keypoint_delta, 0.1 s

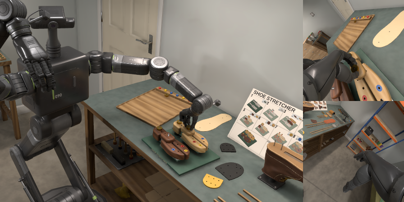R -316 445 928, 0 100 0, 74 0 -68, 96, tips 15 -12 123, 21 106 124, 4 106 125, -13 107 122, -28 104 102. L 246 911 1442, 0 100 1, 42 0 -91, 21, tips 16 -29 124, 24 -64 125, 6 -66 125, -10 -40 63, -21 -39 57. Base. Camera 1022, 3 47 88, 100 -6 0

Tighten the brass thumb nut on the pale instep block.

R499500501500499499500499499 L498499500483500511520500490t502478492i498510497m500510496r500500497l501500499 B500500500
